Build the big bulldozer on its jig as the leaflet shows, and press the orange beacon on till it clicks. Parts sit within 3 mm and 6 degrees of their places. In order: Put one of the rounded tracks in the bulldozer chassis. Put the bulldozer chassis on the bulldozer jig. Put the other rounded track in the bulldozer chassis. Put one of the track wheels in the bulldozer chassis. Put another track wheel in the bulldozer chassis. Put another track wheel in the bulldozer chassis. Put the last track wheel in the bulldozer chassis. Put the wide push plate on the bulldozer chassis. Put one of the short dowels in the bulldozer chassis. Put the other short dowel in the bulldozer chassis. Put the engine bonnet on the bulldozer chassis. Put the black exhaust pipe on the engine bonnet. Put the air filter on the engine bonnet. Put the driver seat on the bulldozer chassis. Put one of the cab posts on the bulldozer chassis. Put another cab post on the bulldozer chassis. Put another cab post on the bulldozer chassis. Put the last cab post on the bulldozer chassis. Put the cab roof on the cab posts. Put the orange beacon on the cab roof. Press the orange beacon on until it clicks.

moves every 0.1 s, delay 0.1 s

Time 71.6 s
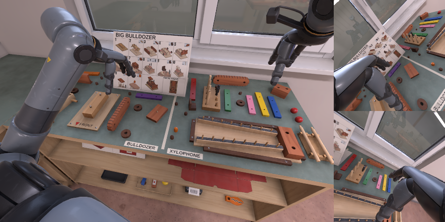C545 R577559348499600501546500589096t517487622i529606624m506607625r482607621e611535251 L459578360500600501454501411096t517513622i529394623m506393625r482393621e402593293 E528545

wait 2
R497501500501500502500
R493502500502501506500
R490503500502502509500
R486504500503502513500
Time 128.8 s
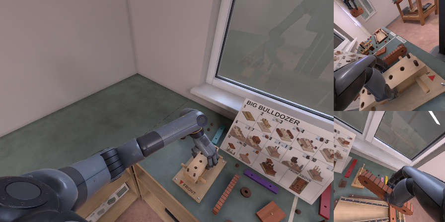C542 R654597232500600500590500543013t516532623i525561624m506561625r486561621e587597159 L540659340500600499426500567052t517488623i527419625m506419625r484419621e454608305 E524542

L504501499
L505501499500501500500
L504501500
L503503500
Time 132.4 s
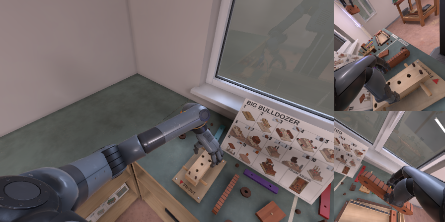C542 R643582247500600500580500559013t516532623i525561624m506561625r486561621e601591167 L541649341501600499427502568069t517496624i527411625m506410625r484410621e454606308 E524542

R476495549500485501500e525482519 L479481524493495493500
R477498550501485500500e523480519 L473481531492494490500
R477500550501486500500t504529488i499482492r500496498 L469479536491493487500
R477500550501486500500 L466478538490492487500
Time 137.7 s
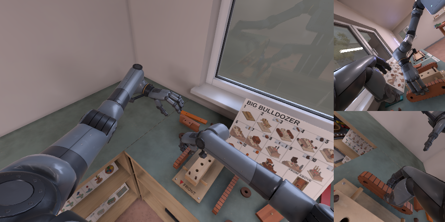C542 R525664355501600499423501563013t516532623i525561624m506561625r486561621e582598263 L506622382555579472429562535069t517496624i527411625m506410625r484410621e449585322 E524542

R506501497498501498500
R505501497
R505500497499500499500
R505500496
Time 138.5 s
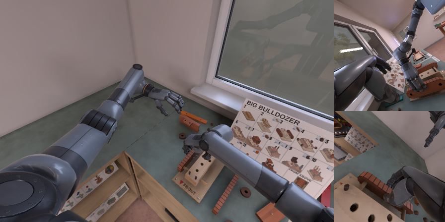C542 R529664351503600496423505564013t516532623i525561624m506562625r486562621e585598260 L506622382555579472429562535069t517496624i527411625m506410625r484410621e449585322 E524542

R505500496
hold
hold
hold
hold
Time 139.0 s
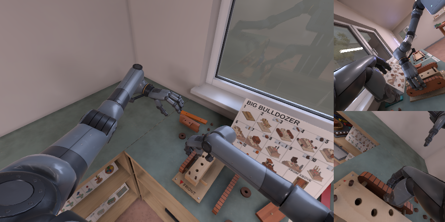C542 R530664351503600496423505564014t516531623i525561624m506562624r486562621e586598259 L506622382555579472429562535069t517496624i527411625m506410625r484410621e449585322 E524542

R500500500t502515495i500491497m500496498r500498500
R499500500t499500500i500499500m500499500r500499500
Rt500499500i500501500m500501500r500501500
R500499500t500499500i500502500m500502500r500502500
R500494500t500499500i500502500m500503500r500503500
R500488500t500499500i500502500m500503500r500503500
R500487500499501498500t500498500i500502500
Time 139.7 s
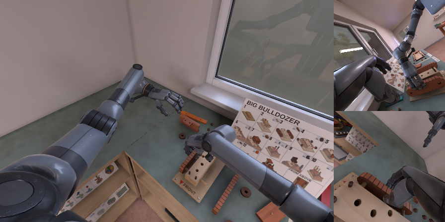C542 R530661351503600496423505564019t516528624i525564624m506565625r486564621e587598259 L506622382555579472429562535069t517496624i527411625m506410625r484410621e449585322 E524542

R499490500497501496500i500502500m500502500r500502500
R498495501494500493500t500492500i501508500m500507500r499507500
R498498502491500490500t501490500i501511500m500510500r499511500
R497499503489501487500i501509500m500509500
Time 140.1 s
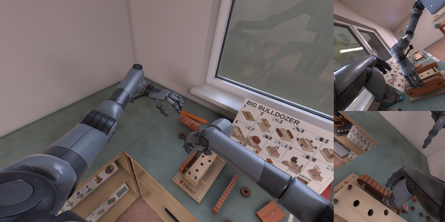C542 R530659351513598488425518564032t516522624i526571624m506571625r485571621e584594265 L506622382555579472429561535069t517496624i527411625m506410625r484410621e449585322 E524542

R497499502488501485500
R497499502488501485500
R497501502488501486500
R498502502489501488500
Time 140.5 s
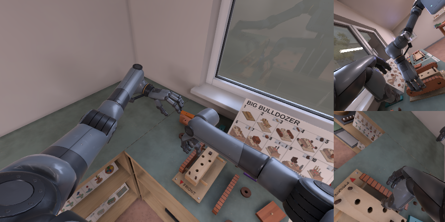C542 R530658351534589470433546559042t517518624i526576624m506576625r485576621e570587275 L506622382555579472429561535069t517496624i527411625m506410625r484410621e449585322 E524542

R499504501492500490500
R500509500495500494500
R501513498498500497500e487496503
R504509496e503497501
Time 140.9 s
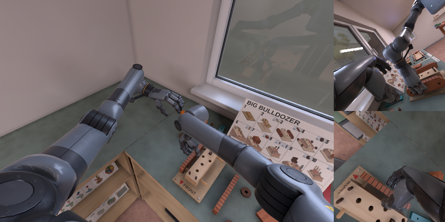C542 R530662351542582462439557554042t517518624i526576624m506576625r485576621e559584278 L506622382555579472429562535069t517496624i527411625m506410625r484410621e449585322 E524542

R507504495e513499498
R507502494e516501497
R506501494
R504500496
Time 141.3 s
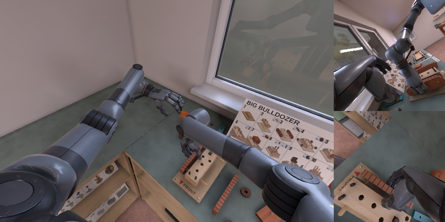C542 R533663349543582462439557555042t517518624i526576624m506576625r485576621e564584278 L506622382555579472429562535069t517496624i527411625m506410625r484410621e449585322 E524542

hold
hold
hold
R502500498
R504500496
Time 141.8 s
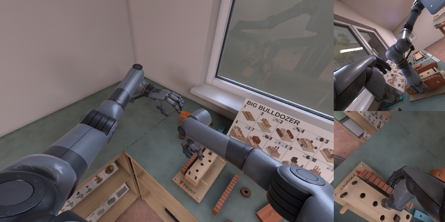C542 R533663348543582462439557555042t517518624i526576624m506576625r485576621e566584277 L506622382555579472429562535069t517496624i527411625m506410625r484410621e449585322 E524542

R506500495
R505499496
R503499497
R501500499
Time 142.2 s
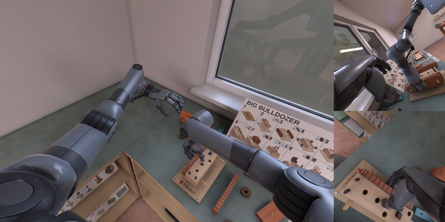C542 R535663346543582462439557555042t517518624i526576624m506576625r485576621e569585276 L506622382555579472429562535069t517496624i527411625m506410625r484410621e449585322 E524542

hold
hold
hold
R499493501
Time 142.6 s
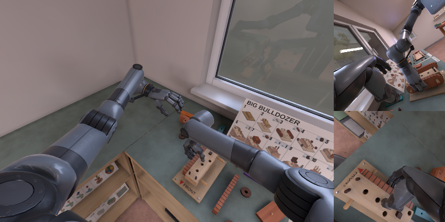C542 R535663346543582462439557555042t517518624i526576624m506577625r485576621e569585276 L506622382555579472429562535069t517496624i527411625m506410625r484410621e449585322 E524542

R498485502
R498476502
R500470502501500501500
R507468502503499503500
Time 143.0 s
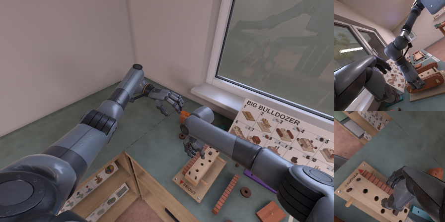C542 R535655347543582462439557555042t517518624i526576624m506576625r485576621e573582277 L506622382555579472429562535069t517496624i527411625m506410625r484410621e449585322 E524542

R515470502505498506500 L501500499t500497500i500502500m500503500r500503500
R524472503507497510500 L505502495501501501500t500491500i499508500m500508500r501509500
R530472504509495512500 L509504489502501502500t500488500i499511500m500512500r501512500
R533471504511495514500e541495477 L515508482502502504500t500488500i499511500m500512500r501512500
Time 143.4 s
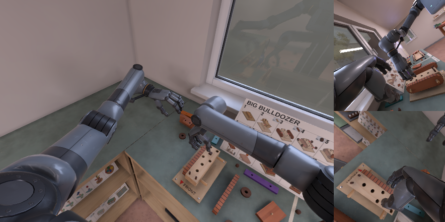C542 R542642349534590472430544557042t517518624i526576624m506576625r485576621e589579271 L507623381554580473429561536059t517491624i527415625m506415625r484415621e448589320 E524542

R534471504511495515500 L520512474503503506500t500490500i499511500m500511500r501510500
R534472504510495514500 L527515466504504508500t500498500i500505500m500505500r500505500
R533473505509495514500 L531517460505505509500t500498500i500504500m500503500r500504500e493524481
R529476505508496512500 L532518459505505509500t500498500i500502500
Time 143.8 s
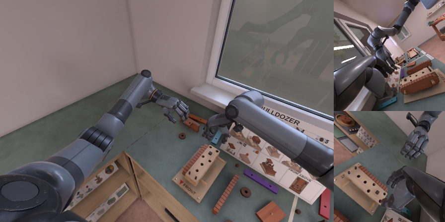C542 R556630352515598490419518556042t517518624i526576624m506576625r485576621e602578261 L517629368544586475425551543038t517482624i526426625m506427625r485426621e444600312 E524542

R524482503507497510500 L532519459505505509500t500496499i500504499m500502499
R516488502504498507500 L533519458506505509500t500499500i500501500m500501500
R510492502502498505500 L533519458506505509500t500499500
R505496501501499502500 L532519458506505509500
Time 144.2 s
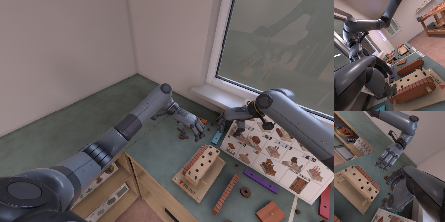C542 R564623353501600499415501553042t517518624i526576624m506576625r485576621e606578257 L531638350529594480422535552034t517479623i526429625m506428624r485428621e446607306 E524542

L532519458506505508500
L532519458506505508500
L532519458507505509500
L532518458507505508500
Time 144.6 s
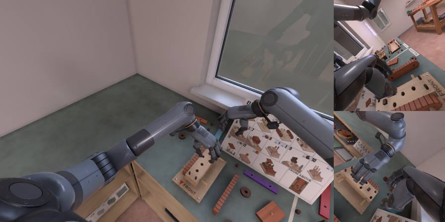C542 R565622353500600500415500552042t517518624i526576624m506576625r485576621e606578257 L545646332515598488423519560034t517479624i526428625m506428625r485428621e452611302 E524542

L531518460507505508500
L527516465506504507500
L522513471505503505500
L515509480504502503500
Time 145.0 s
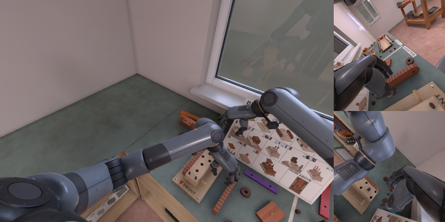C542 R565622353500600500415500552042t517518624i526576624m506576625r485576621e606578257 L557654316503600497426504567034t517479624i526428625m506428625r485428621e460612299 E524542

L509505488503502502500
L504502494
L501501498500500500500
hold
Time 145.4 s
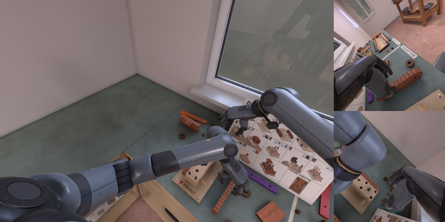C542 R565622353500600500415500552042t517518624i526576624m506576625r485576621e606578257 L561656311500600500427500568034t517479624i526428625m506428625r485428621e462612299 E524542

hold
hold
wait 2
L502504499500501500500
L504509498
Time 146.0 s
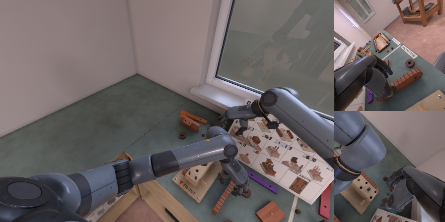C542 R565622353500600500415500552042t517518624i526576624m506576625r485576621e606578257 L561656311500600500427500568034t517479624i526428625m506428625r485428621e463612299 E524542

L504516498500501500500
L503521499500502500500e504497503
L502521500500501500500e501495507
L500518501t500497500i500502500m500502500r500502500e500497504
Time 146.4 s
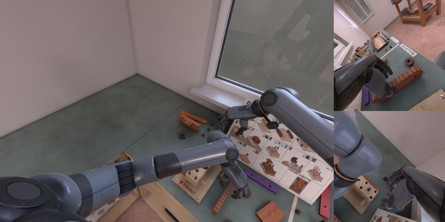C542 R565622354500600500415500552042t517518624i526576624m506576625r485576621e606578257 L563664310500600500429500570034t517479624i526428625m506428625r485428621e464611300 E524542

L499514500i500503500
L500509499t500490498i499506499m500503499r500502500
L500504499t500498500i500502500m500501500
Lt499501500i500499500
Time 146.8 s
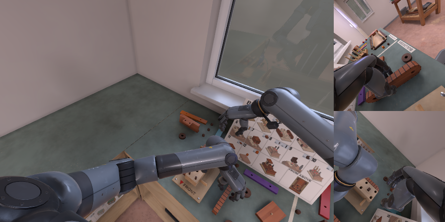C542 R565622353500600500415500552042t517518624i526576624m506576625r485576621e606578257 L563669310500600500429500570025t517473623i525432624m506431624r485430621e465611299 E524542

Lt499502501i500502500m500502500r500502500
Lt500497500i500505500m500505500r500505500
Lt500496500m500505500
L500500500t500496500i500505500m500505500r500505500
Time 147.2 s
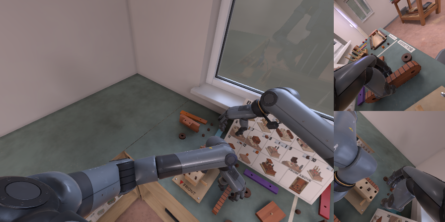C542 R565622353500600500415500552042t517518624i526576624m506576625r485576621e606578257 L563669310500600500428500570022t517473623i525435625m506434625r486433621e465612299 E524542

Lt500497500i500505500m500505500r500505500
Lt500497500i500505500m500505500r500505500
Lt500501500i500500499m500505500r500505500
Lt501494498i500504498m500501499r501506500
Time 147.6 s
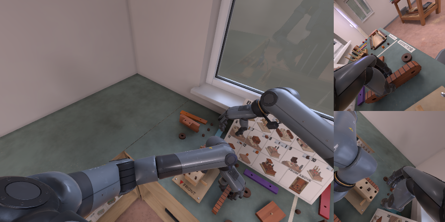C542 R565622354500600500415500552042t517518624i526576624m506576625r485576621e606578257 L563669310500600500428500570016t517471624i525439625m506438625r486439621e465612300 E524542

Lt502481494i499510497m500503498r500502499
Lt503469488i499516494m500506496r500504499
Lt503468487i499518493m500507496r500504498
Li498519493m500508497
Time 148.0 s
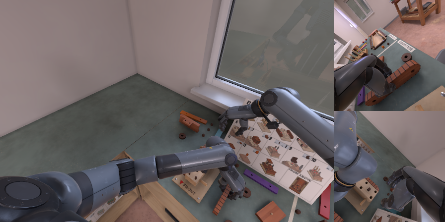C542 R565622353500600500415500552042t517518624i526576624m506576625r485576621e606578257 L563669310500600500428500570013t517469623i525439625m506439624r486440621e465612299 E524542

Lm500508497
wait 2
R502502498501502502500 L500493500
R506504494502504503500 L500486500
R511508489503507504500 L500480501
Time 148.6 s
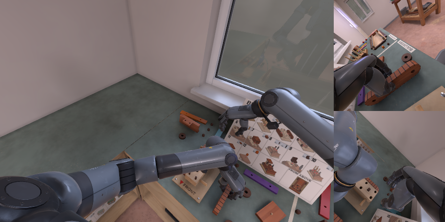C542 R566623353498600501416498554042t517518624i526576624m506576625r485576621e608579254 L563667310500600500428500570013t517469623i525439625m506439624r486440621e464611300 E524542

R515511486504509506500 L499476505
R519514482506511508500 L496476516499501500500
R521516480507513508500 L493479525
R522517480508515508500 L491488528499501500500
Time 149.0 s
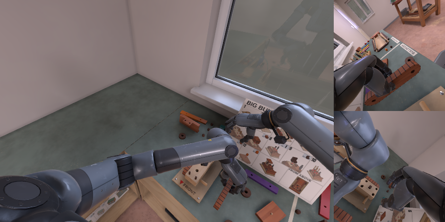C542 R573628347490599509426486566042t517518624i526576624m506576625r485576621e614585238 L561658315500600499429501570013t517469623i525439625m506439624r486440621e463608304 E524542

R521517480508514508500 L492497526
R519515481508512507500 L493509519
R515513485507510505500e504505468 L494518511500501501500
R511509489505507503500 L495519505
